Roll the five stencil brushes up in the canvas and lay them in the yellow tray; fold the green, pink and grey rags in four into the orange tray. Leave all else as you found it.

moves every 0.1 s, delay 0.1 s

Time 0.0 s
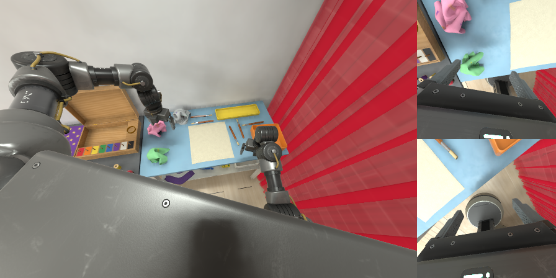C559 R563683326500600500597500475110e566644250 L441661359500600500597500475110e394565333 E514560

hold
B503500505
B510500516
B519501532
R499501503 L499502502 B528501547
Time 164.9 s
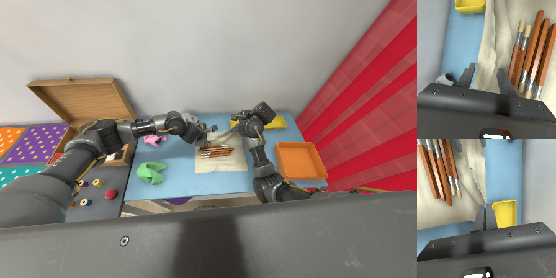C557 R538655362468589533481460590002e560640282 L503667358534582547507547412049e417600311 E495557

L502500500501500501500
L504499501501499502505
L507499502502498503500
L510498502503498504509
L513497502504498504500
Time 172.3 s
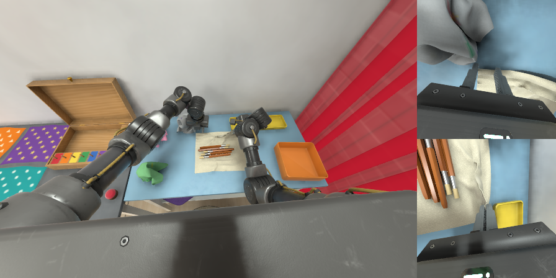C557 R538664364468589533481460590002e551640280 L488673370499599511600502494036e451599313 E495557

L500509500500500500500
L500505500
hold
hold
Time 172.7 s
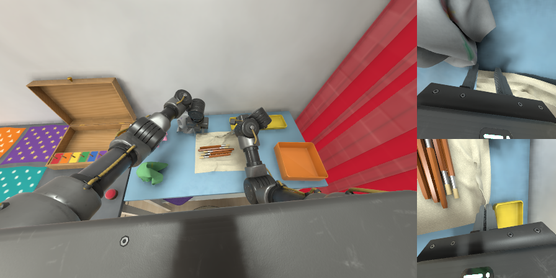C557 R538664364468589533481460590002e551640280 L488676370499599511600502494036e451600312 E495557

hold
L500498499500499500500
L501497498499497500506
L503494497498494499500
L505492494498492499510
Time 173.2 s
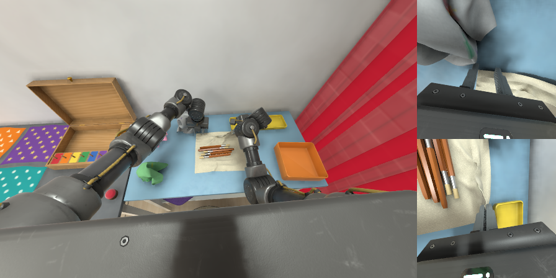C557 R538664364468589533481460590002e551640280 L489675370499600510600502497036e452600312 E495557

L508493489498494499500
L510497486499497500504
L510500485
L510502486
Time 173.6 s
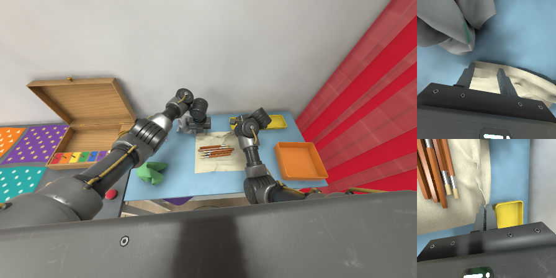C557 R538664364468589533481460590002e551640280 L492673365499600508600501504050e453601311 E495557

L507504490
L503506494
L501507497
L500507499
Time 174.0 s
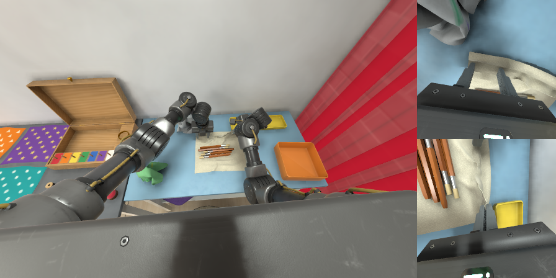C557 R538664364468589533481460590002e551640280 L494675362499600508600501504050e454604309 E495557

L500505499
L500503499
L500501500
hold
hold
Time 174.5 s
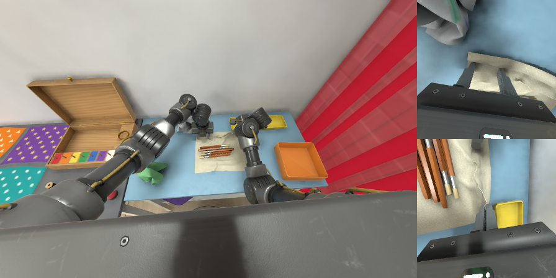C557 R538664364468589533481460589002e551640280 L494676361499600508600501504050e454605309 E495557

hold
L500501502
L499501504
L499501508
L499501512
